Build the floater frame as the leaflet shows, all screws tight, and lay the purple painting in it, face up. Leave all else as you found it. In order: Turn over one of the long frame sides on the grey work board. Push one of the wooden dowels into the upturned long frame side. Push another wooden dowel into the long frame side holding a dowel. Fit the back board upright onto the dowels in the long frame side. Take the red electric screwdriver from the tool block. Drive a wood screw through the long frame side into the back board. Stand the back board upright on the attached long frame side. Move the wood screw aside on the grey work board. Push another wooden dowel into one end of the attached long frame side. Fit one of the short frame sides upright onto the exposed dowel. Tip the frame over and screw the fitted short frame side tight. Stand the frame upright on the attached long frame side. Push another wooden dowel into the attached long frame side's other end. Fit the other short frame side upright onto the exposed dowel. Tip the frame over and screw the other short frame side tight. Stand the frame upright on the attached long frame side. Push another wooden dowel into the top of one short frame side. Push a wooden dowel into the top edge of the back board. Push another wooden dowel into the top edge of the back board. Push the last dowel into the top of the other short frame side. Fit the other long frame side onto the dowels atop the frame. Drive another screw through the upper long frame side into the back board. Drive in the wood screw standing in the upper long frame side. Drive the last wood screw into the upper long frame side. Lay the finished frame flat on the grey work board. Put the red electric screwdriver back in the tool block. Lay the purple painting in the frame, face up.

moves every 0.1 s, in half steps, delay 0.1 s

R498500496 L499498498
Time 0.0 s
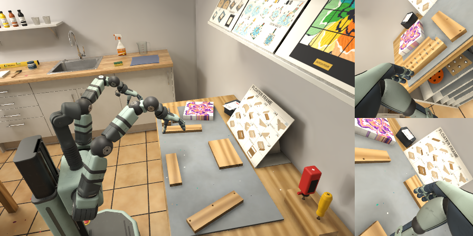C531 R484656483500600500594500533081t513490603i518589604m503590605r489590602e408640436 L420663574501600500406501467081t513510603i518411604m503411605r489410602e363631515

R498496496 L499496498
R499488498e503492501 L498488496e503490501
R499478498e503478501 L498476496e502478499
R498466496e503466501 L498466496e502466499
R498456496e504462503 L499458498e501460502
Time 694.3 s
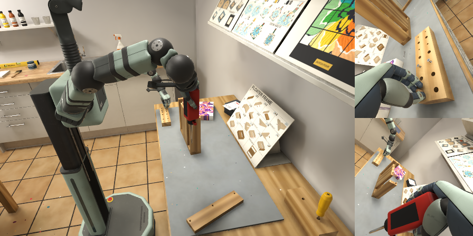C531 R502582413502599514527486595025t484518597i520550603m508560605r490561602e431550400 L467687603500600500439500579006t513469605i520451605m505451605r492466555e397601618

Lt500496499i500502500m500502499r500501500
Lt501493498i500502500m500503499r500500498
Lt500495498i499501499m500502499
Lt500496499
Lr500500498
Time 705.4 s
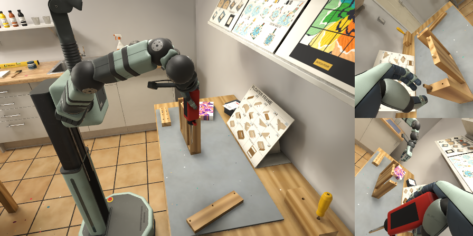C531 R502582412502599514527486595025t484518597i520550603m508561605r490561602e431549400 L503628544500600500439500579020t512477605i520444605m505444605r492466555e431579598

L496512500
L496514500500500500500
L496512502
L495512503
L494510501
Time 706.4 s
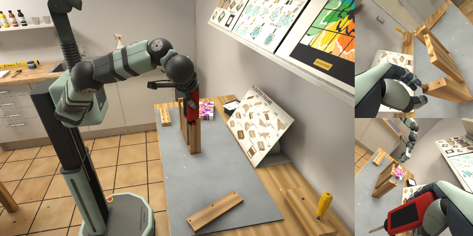C531 R501582412502599514527486595025t484518597i520550603m508561605r490561602e431549400 L502632544501600500439501579019t512477605i520445605m505444605r492466555e431582598

hold
L493504504
L495498503i501499501
L496492502
L498488501
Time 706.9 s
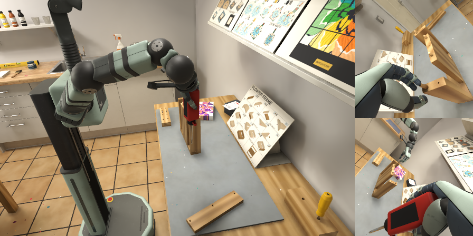C531 R502582412502599514527486595025t484518597i519550603m508561605r490561602e431549400 L502632544500600500439500579020t512477605i520444605m505444605r492466555e431581598

L498488501
hold
hold
Li499501500
hold
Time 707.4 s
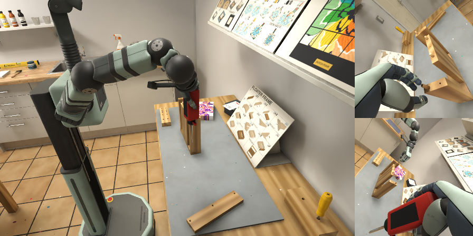C531 R502582412502599514527486595025t484518597i519550603m508561605r490561602e431549400 L502630544500600501439499579020t512477605i520444606m505444605r492466555e431580598

L497502504
L499504507
L499506507
L497506504
L496508502
L496508502
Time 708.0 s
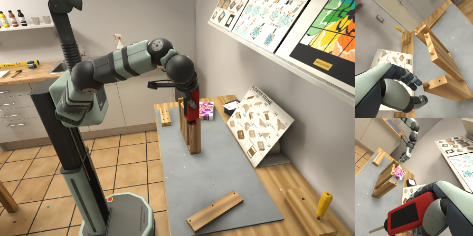C531 R502582412502599514527486595025t484518597i519550603m508561605r490561602e431549400 L503631545500600500439500579020t512477605i520445606m505444605r492466555e431581598

L496512502
L496516502i501499500
Li501498500
Li501497500
hold
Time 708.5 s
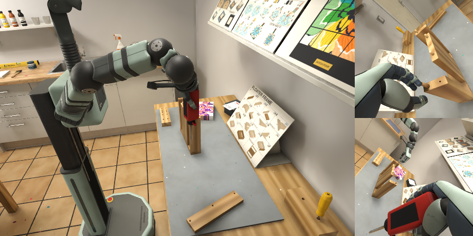C531 R501582412502599514527486595025t484518597i519550603m508561605r490561602e431549400 L503632544501600500439501579019t512477605i520447604m505444605r492466555e431581598

Li501496501
hold
L493516504i501496502
L493522504i501495502
L493526504
L493530504
L493532504i501494502
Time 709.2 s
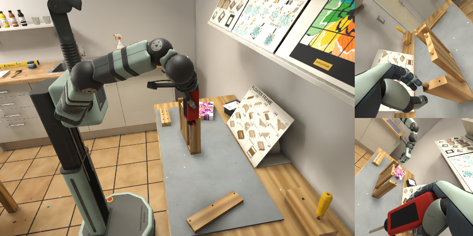C531 R501582412503599514527486595025t484518597i519550603m508561605r490561602e431549400 L503633544501600499439501579019t512477605i520446604m505444605r492466555e431582598

L493536504
L491540505i501492503
L492542507
L490542507i501490504
Li502489504
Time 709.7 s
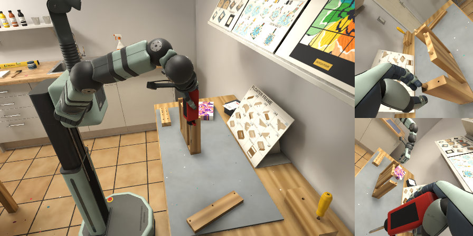C531 R501582412503599514527486595025t484518597i519550603m508561605r490561602e431549400 L503634544502600498439503579018t512477605i519449604m505444605r492466555e431583599

Li502487503
Li503486503
Li503486503
L492536507i503485503
L492530507
L492522507i503484503
